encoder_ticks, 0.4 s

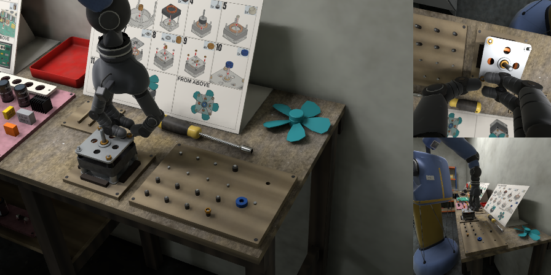R joints 119 14 -121 112 -59 18 31, 665 25 63, 0 -1 -100, -90 44 0, 1, tips 0 -13 160, 15 13 161, -15 10 160. Torso joints 574. Camera 787 -917 766, 2 79 -62, 99 -9 -7
3406,2213,673,3327,1377,2253,2400,1,0,-13,160,15,13,161,-15,10,160,574

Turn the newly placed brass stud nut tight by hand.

3380,2230,704,3322,1340,2243,2697,0,0,-8,156,15,8,158,-15,6,158,575
